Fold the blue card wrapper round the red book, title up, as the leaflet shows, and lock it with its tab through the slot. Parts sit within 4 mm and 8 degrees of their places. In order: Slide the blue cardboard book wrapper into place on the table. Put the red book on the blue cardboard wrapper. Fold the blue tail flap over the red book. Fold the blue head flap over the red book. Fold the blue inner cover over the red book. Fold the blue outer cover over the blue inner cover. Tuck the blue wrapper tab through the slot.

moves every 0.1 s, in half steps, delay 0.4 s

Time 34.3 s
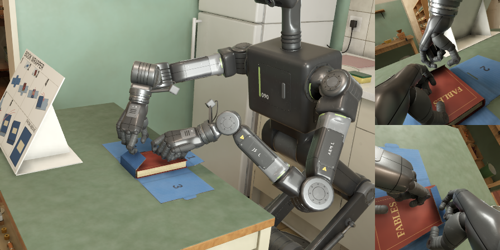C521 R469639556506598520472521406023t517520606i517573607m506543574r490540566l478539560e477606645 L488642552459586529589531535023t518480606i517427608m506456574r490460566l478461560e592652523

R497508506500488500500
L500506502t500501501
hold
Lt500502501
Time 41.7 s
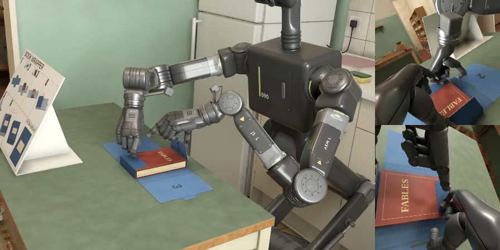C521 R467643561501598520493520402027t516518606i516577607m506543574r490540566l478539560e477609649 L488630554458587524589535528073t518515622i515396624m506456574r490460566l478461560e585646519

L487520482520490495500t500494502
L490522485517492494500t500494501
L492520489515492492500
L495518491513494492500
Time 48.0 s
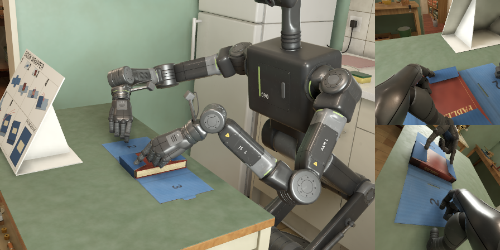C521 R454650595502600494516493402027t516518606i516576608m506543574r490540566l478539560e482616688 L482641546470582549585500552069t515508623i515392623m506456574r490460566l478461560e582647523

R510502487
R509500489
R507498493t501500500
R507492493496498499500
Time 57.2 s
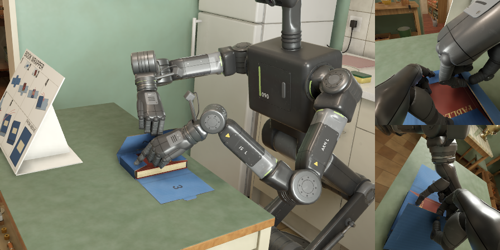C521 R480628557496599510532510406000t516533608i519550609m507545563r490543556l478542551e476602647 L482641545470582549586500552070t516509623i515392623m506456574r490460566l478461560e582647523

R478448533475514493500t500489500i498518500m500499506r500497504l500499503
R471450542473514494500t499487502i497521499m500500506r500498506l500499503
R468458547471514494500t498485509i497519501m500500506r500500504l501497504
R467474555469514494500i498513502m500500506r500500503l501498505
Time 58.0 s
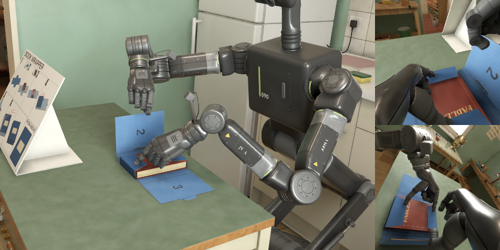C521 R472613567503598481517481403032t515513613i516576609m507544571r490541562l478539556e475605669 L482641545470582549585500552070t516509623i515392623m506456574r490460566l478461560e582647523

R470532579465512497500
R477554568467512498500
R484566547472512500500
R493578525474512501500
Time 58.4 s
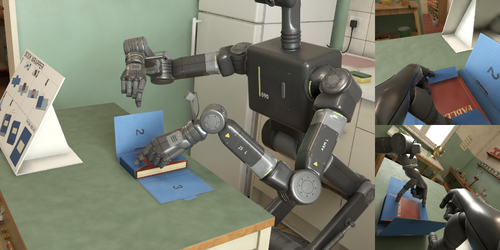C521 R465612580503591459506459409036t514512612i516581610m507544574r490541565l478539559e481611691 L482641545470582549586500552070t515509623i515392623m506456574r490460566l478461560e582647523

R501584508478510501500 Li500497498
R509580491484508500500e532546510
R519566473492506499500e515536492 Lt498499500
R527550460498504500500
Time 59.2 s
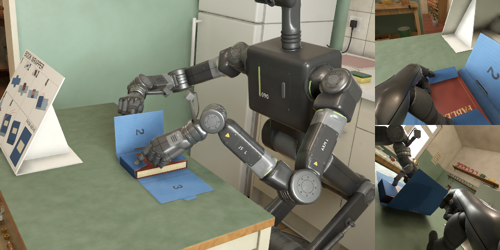C521 R462637589495574433495433426034t515513609i516581610m507544574r490540566l478539560e497627707 L482641545470582549586500552069t515509623i515393623m506456574r490460566l478461560e582647523

hold
hold
Lt498499501
hold
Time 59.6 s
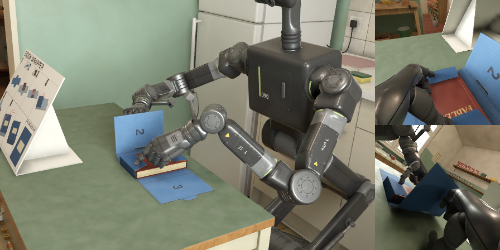C521 R465641582495574433494433426034t515513609i516581610m507544574r490540566l478539560e496628704 L482641545470582549585500552070t515509623i515393623m506456574r490460566l478461560e582647523

hold
hold
hold
hold
hold
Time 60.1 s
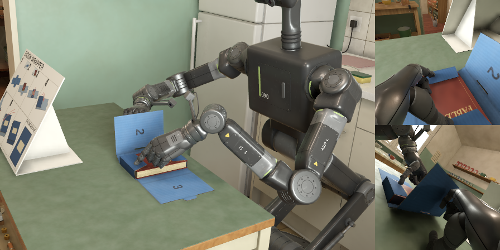C521 R465641583494574433494433426034t515513609i516581610m507544574r490540566l478539560e496628704 L482641545470582549585500552070t516509623i515393623m506456574r490460566l478461560e582647523

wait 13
Li500496498
hold
hold
hold
hold
hold
hold
hold
R510502485502500500500
R522504467504502499500
R532506449506502501500
R535504443506504501500 Li499497498
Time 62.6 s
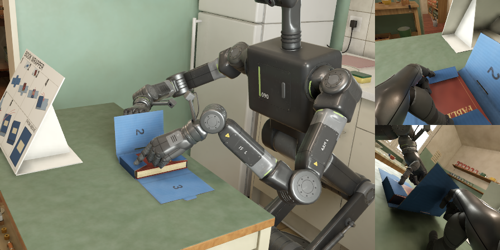C521 R465641583495574433494433426034t515513609i516581610m507544574r490540566l478539560e496628704 L482641545470582549585500552069t516509624i515392623m506456574r490460566l478461560e582647523

R532504449508502499500
R525502460508502499500
R518502471508504499500
R515500476508506501500
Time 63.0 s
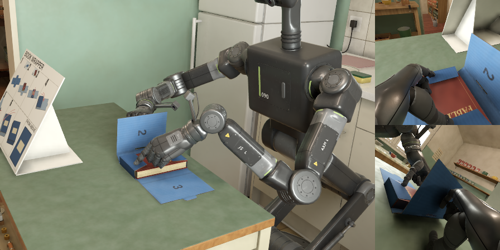C521 R470642575494576436493435424034t515513609i516581610m507544574r490540566l478539560e492628698 L482641545470582549585500552069t516509624i515392623m506456574r490460566l478461560e582647523

R511500480510512499500
R508500481512518498500
R504502485514522498500i499500500 Li500496498
R502498488514522498500
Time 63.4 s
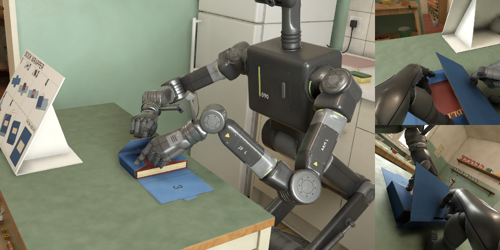C521 R474643568493580440490440421034t515513609i516580610m507544574r490540566l478539560e492633691 L482641545470582549585500552069t516509624i515393623m506456574r490460566l478461560e582647523

R501498490514520498500
R503496492512516496500
R501498496508510499500
R502498498504504499500t501501500
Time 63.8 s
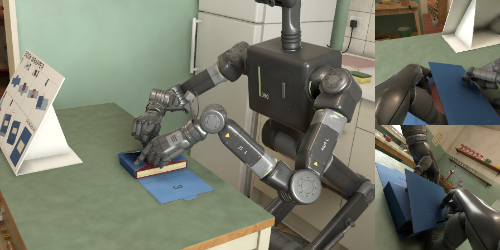C521 R474644565487585449479447418034t515513609i515580610m507544574r490540566l478539560e493639684 L482641545470582549585500552069t516509624i515393623m506456574r490460566l478461560e582647523

hold
Rt501502500
Ri499500501
hold
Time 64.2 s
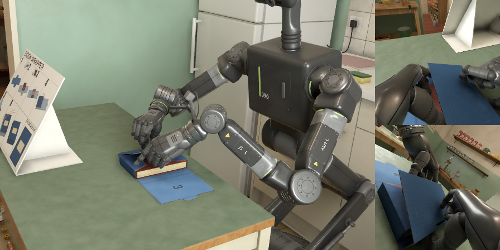C521 R474644565484588454472452417035t514512610i515580610m507544574r490540566l478539560e494641680 L482641545470582549585500552069t516509624i515393623m506456574r490460566l478461560e582647523

hold
Rt502502499
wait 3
Ri500499501
Rt502502498
Rt502503498
hold
Ri500499500
hold
Rt503502499
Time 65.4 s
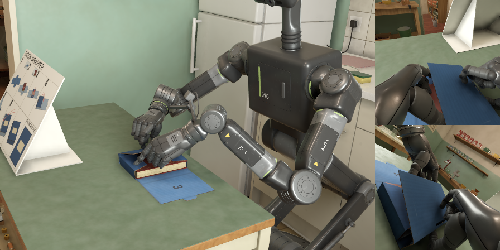C521 R474644565484588454472452417034t515513609i515581611m507544574r490540566l478539560e494641680 L482641545470582549585500552069t516509624i515392623m506456574r490460566l478461560e582647523

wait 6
Li500497498
hold
Ri500498500
Rt503502499 Lt497499499
hold
Rt504502499
hold
hold
hold
hold
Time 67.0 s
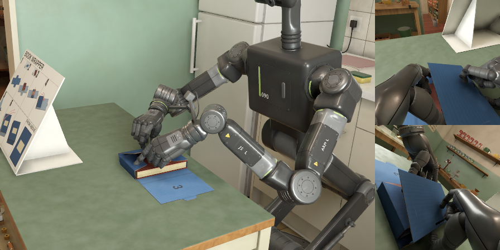C521 R474644565484588455472452417034t516513609i515580610m507544574r490540566l478539560e494641680 L482641545470582549585500552070t515509623i515393623m506456574r490460566l478461560e582647523

hold
hold
hold
hold
Lt498498500
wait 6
Ri500499500
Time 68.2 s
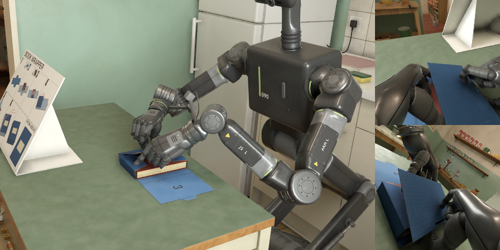C521 R473644565484588455472452417034t516513609i515580610m507544574r490540566l478539560e494641680 L482641545470582549585500552070t515509622i515392623m506456574r490460566l478461560e582647523

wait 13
Li501497498
Rt504501499
hold
Li500497498
Rt503501499
hold
hold
hold
Lt499499500
Li500497498
Li500497498
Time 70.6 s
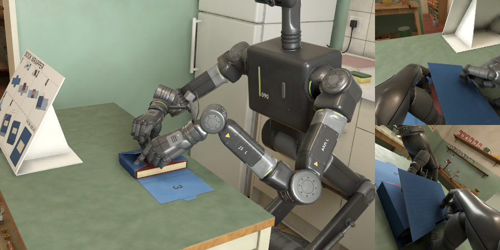C521 R473644565484588454472452417034t516513609i515580611m507544574r490540566l478539560e494641680 L482641545470582549585500552070t516509622i515393623m506456574r490460566l478461560e582647523

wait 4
Ri500499501
hold
hold
hold
Lt498498501i499497498
hold
Rt504502500
Ri499500500 Lt498498500i500496498
hold
Rt503502500
hold
hold
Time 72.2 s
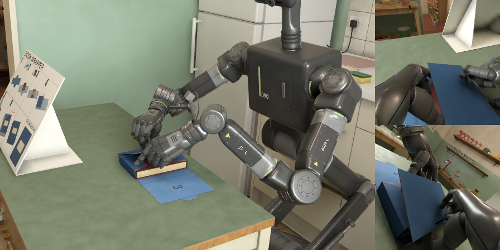C521 R473644565484588454472452417034t516513609i515580611m507544574r490540566l478539560e494641680 L482641545470582549585500552070t515509623i515393623m506456574r490460566l478461560e582647523

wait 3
Ri499500500
Ri499500500
Ri499500500
Ri499500500
Rt503501499i499500500 Lt499499500
Ri499500500 L502502502t499490503i500501500
R505500495501498496500i500500501 L506496501t500486502i500509502
R505500495503494490500i500500501 L512490498t500483496i500512502
R505502495506490481500 L520488487t499486492i500512501
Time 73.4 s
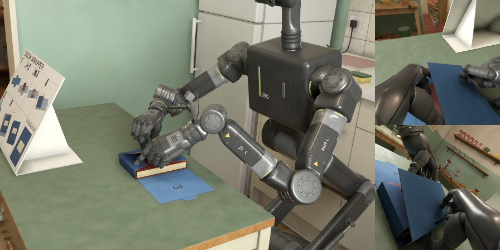C521 R473644565484588455472452417034t516513609i515580610m507544574r490540566l478539560e494641680 L482641545470582549585500552070t515509622i515392623m506456574r490460566l478461560e582647523

R503506496507488475500 L529488472498502500500t499490486i500509499
R503506496508488471500 L536488453500506500500t500494489i500510491
R502506498508488471500i500499500 L541488442500508500500t501495491i501512484
R502504500506488471500 L543486442496514499500t501495495i501511484
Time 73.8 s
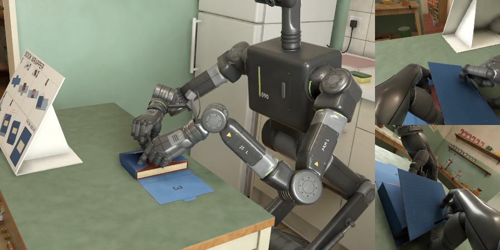C521 R474644564491589455472455415033t518514609i515581610m507544574r490540566l478539560e492639680 L484640544470582549585500552046t515492620i515405626m506456574r490460566l478461560e583647522

R502502500504488469500 L539484448491522495500t501492496i500505500
R502500500502490471500t501500501 L535484459485530494500t501486496i501509507m500500497r500500497l501500498
R502500500503492475500t500499501 L530486466483536492500t500501500i500502497m500501500r499500500l501500500
R502502502501494480500i500499500 L527490474481538494500t500497500i501506493m500500499r500500499l500500499
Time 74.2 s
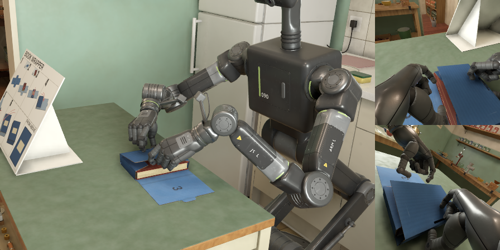C521 R475645564512591460471464411033t519514608i515581611m507544574r490540566l478539560e489635678 L491638534473582550588500547031t516485608i516421611m506456574r490460566l478461560e590645516

R502502502502494484500t498500500 L523490477481538494500t501492498i502511491m500500497r500499498l500500498
Rt497500500 L522496481479536497500t500504500i500495498m500500501r500500501l500500501
Rt497500500i500499500 L520496483479538497500t500506501i500495499
L518504483482538498500t499510502i499491500r500500502
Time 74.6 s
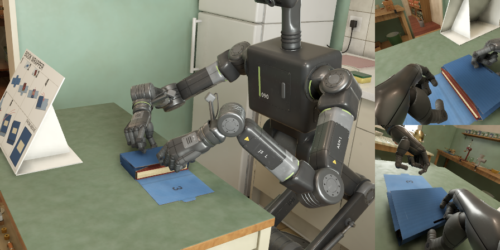C521 R476645564530587462471471409034t519513609i515581610m507544574r490540566l478539560e488634676 L498635527487588545596501526022t516479606i516427610m506457573r490460565l479461559e592638509

Ri500499500 L516506482482538500500
L513510480482538502500
R502500502500500498500 L511514480484540502500
L509516479484540502500
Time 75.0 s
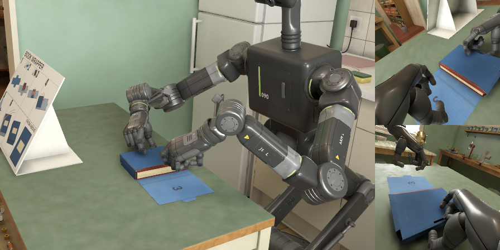C521 R476645564534586463471472409033t516514609i515581610m507544574r490540566l478539560e488634675 L502636523499594534600500501025t516481606i517425608m506457574r490460566l479461560e591633506

L509516479484540504500
L509514477485540506500
L507514477487540506500
L503514477487540508500
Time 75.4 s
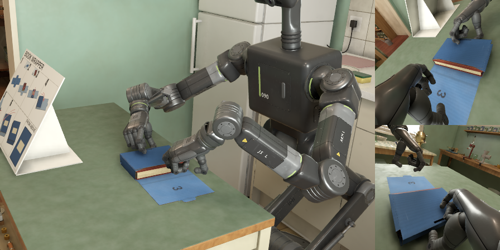C521 R476645564535586462471472409033t516514609i515581610m507544574r490540566l478539560e488635675 L504639518506597523597500475028t516483607i516423608m506457574r490460566l479461560e591631504

L501516480487540508500
L502518482487538508500
L502518486489532508500
L503520492491528507500
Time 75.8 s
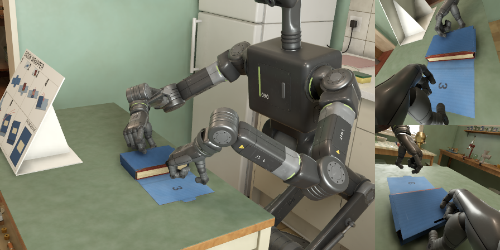C521 R476645564535586462471472409033t516514609i515581610m507544574r490540566l478539560e488635675 L505642513506599512586501450028t516483607i516423608m506457574r490460566l479461560e590629503

Ri500498501 L501520496493522507500
L502520498495518505500
L502518500496512503500
L502510500498506502500
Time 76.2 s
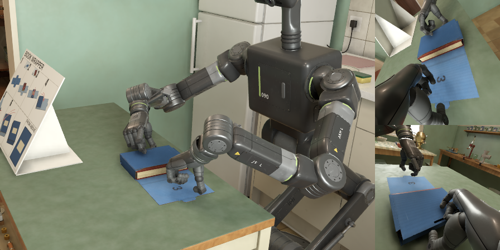C521 R476645564535586462471472409033t516514609i515581610m507544574r490540566l478539560e488635675 L505646509503600503572500431028t516483607i516423608m506457574r490460566l479461560e588628503

hold
hold
hold
Ri500499500 L500498498500502500500
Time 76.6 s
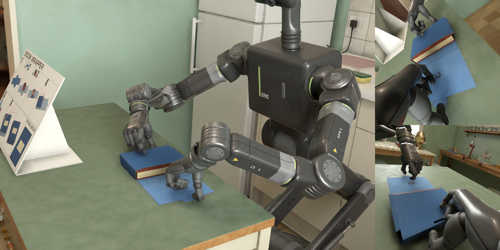C521 R476645564535586462471472409033t516514609i515580611m507544574r490540566l478539560e488635675 L505650509500600500566500425028t516483607i516423608m506457574r490460566l479461560e588629504

L499496496
L499496494500504500500
L499498492
L499500494
L499500496500502500500
